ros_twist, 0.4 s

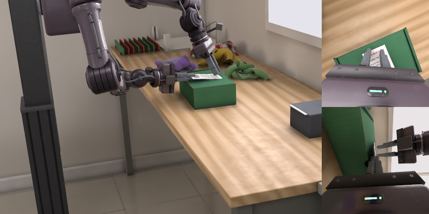R 461 -41 93, 99 5 -10, 10 -1 100, 0. L 558 -46 104, 36 -22 -91, -52 -85 0, 24. Base. Camera -52 -1795 585, 20 93 -31, 97 -24 -7

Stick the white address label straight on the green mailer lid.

right_twist: {linear: {x: -0.002, y: 0.001, z: 0.008}, angular: {x: 0.00, y: 0.00, z: 0.00}}
right_gripper: {position: 0.014}
left_twist: {linear: {x: -0.001, y: 0.000, z: -0.033}, angular: {x: 0.00, y: 0.00, z: 0.00}}
left_gripper: {position: 0.024}
cmd_vel: {linear: {x: 0.000, y: 0.000}, angular: {z: 0.000}}
